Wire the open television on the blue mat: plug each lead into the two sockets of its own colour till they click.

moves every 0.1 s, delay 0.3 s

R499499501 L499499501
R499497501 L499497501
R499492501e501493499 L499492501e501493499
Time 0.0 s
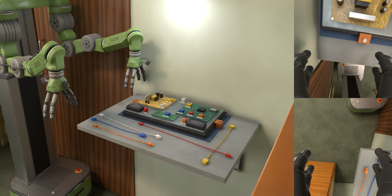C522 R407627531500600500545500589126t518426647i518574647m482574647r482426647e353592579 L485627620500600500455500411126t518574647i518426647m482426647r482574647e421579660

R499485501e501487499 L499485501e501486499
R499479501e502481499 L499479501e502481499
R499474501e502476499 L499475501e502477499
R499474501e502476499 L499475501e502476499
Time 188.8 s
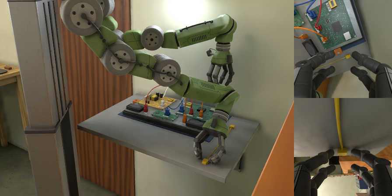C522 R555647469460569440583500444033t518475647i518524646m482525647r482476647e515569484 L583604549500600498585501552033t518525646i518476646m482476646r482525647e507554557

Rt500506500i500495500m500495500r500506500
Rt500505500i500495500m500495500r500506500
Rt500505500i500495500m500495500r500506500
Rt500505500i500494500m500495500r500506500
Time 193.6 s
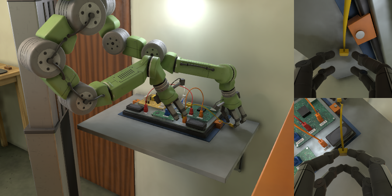C522 R535627515548587514529499404013t518487646i518515646m482506645r482496646e446582457 L601646539531594515458499591033t518525646i518476646m482475646r482525647e509568547

hold
hold
hold
L499500499500499500500t500498500i500502500m500502500r500497500
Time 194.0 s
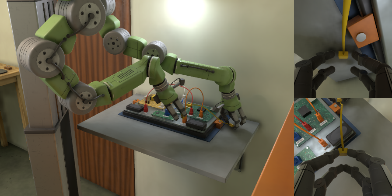C522 R534627515548587514529499404013t518487646i518515646m482506645r482496646e446582457 L601648539531594515458500591033t518525646i518476646m482475646r482525647e509569547

L499499499499498500500t500496500i500505500m500504500r500495500
Rt500521490i500469484m500471482 L499499500t500496500
Lt500496500i500505500m500504500r500495500
L498499501t500496500i500505500m500504500r500495500
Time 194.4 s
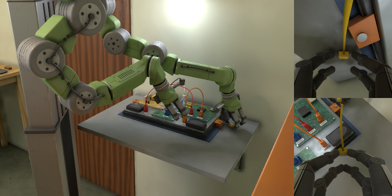C522 R535627515548587514529499404013t518487646i518515646m482506645r482496646e446582457 L602648539531594515457500590031t518524646i518476646m482476646r482523647e509570547

Lt500496500i500505500m500504500r500495500
Lt500496500i500505500m500504500r500495500
Lt500496500i500505500m500504500r500495500
Lt500501500i500499500m500504500r500495500
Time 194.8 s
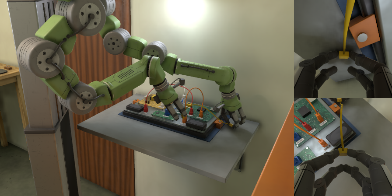C522 R535627515548587514529499404013t518487646i518515646m482506645r482496646e446582457 L601648539531594514457500590020t518518646i518483646m482481646r482518647e509570547

Li500500499m500504500r500495500
Lm500504500r500495500
Lm500504500r500495500
Lm500504500r500495500
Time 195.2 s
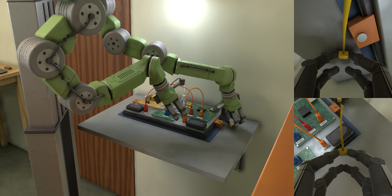C522 R535627515548587514529499404013t518487646i518515646m482506645r482496646e446582457 L601648539531594514457500590018t518517647i518484647m482486646r482512647e509570547

Li500499500m500504500r500496500
Lm500504500
Lm500504500
Lm500501500r500498499
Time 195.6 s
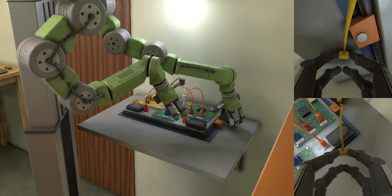C522 R535627515548587514529499404013t518487646i518515646m482506645r482496646e446582457 L601648539531594514457500590018t518518647i518484646m482490646r482506647e509570547

Lt500482492i500525488m500524486r500474484
Lt500498500i500502500m500503499r500498499
Lt500494498i500508497m500511495r500490495
Lt500477488i500531482m500533478r500467477
